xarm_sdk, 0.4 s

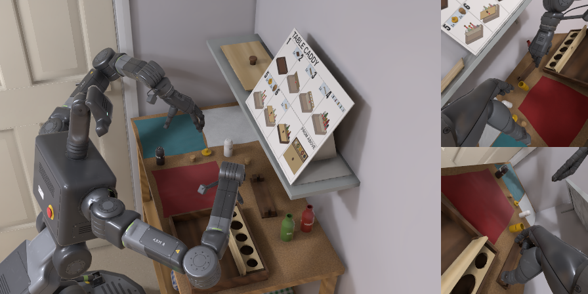R 519 -234 111, 35 -9 -93, 25 97 0, 49, tips 15 3 125, 15 91 126, 6 43 74, -10 40 66, -22 39 60. L 454 14 243, 0 0 -100, -80 60 0, 96, tips 15 12 123, 21 -106 124, 4 -106 125, -13 -107 122, -28 -104 102. Base. Camera -270 -1378 1468, 41 65 -64, 86 -52 2
right.set_servo_cartesian([519.2, -233.9, 111.2, -179.9, 21.2, 165.4])
right.set_gripper_position(431)
right.move_thumb(15.1, 3.4, 124.6)
right.move_index(15.3, 90.7, 125.7)
right.move_middle(6.0, 43.4, 74.3)
right.move_ring(-9.7, 40.2, 66.1)
right.move_little(-21.6, 38.8, 59.7)
left.set_servo_cartesian([453.8, 13.7, 243.5, 179.8, 0.2, -126.5])
left.set_gripper_position(850)
left.move_thumb(15.0, 12.0, 123.1)
left.move_index(21.1, -105.6, 124.2)
left.move_middle(4.0, -106.2, 125.3)
left.move_ring(-12.6, -106.9, 121.5)
left.move_little(-28.2, -104.4, 102.2)
base.move(0.0, 0.0, 0.0)

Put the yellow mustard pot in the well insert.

right.set_servo_cartesian([547.3, -172.8, 113.1, -180.4, 22.5, 165.2])
right.set_gripper_position(434)
right.move_thumb(14.3, 3.1, 124.6)
right.move_index(15.3, 90.9, 125.7)
right.move_middle(6.0, 43.7, 73.9)
right.move_little(-20.6, 38.8, 59.1)
left.set_servo_cartesian([453.6, 13.4, 243.6, 179.8, 0.1, -126.5])
base.move(0.1, 0.1, 0.0)
